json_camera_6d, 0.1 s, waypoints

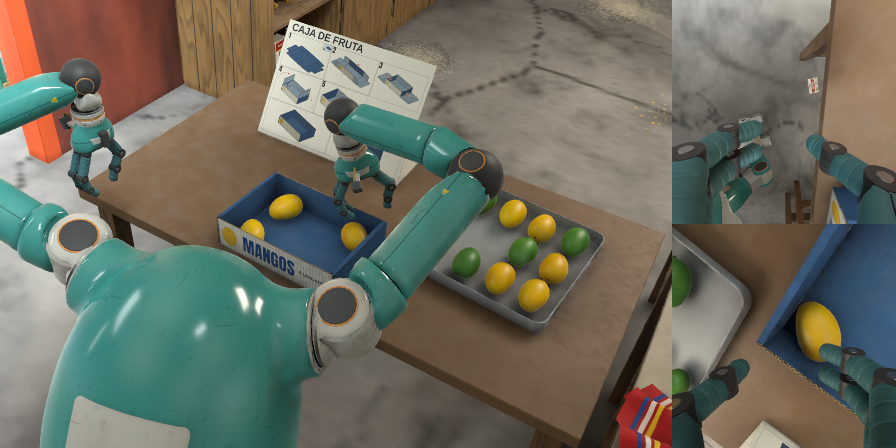R 68 -38 1492, 23 71 67, -97 20 13, 62, tips 0 -40 146, 12 39 147, -12 39 147. L -479 -87 1443, -4 77 64, 56 -51 65, 39, tips 0 29 145, 12 -27 146, -12 -27 146. Base. Camera 1839, 5 -76 -64
{"right": {"position": [0.068, -0.038, 1.492], "rotation": [0.046, 0.677, -0.735, -0.971, 0.202, 0.126], "gripper": 0.062, "thumb": [0.000, -0.040, 0.146], "index": [0.012, 0.039, 0.147], "middle": [-0.012, 0.039, 0.147]}, "left": {"position": [-0.479, -0.087, 1.443], "rotation": [-0.826, -0.388, 0.410, 0.562, -0.508, 0.652], "gripper": 0.039, "thumb": [0.000, 0.029, 0.145], "index": [0.012, -0.027, 0.146], "middle": [-0.012, -0.027, 0.146]}, "base": [0.000, 0.000, 0.000]}

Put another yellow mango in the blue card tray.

{"right": {"position": [0.159, -0.049, 1.511], "rotation": [-0.112, 0.721, -0.684, -0.976, 0.049, 0.212], "gripper": 0.063, "thumb": [0.000, -0.041, 0.146], "index": [0.012, 0.040, 0.147], "middle": [-0.012, 0.039, 0.147]}, "left": {"position": [-0.479, -0.088, 1.443], "rotation": [-0.827, -0.387, 0.408, 0.561, -0.510, 0.652], "gripper": 0.039, "thumb": [0.000, 0.028, 0.145], "index": [0.012, -0.027, 0.147], "middle": [-0.012, -0.027, 0.147]}, "base": [0.000, 0.000, 0.000]}
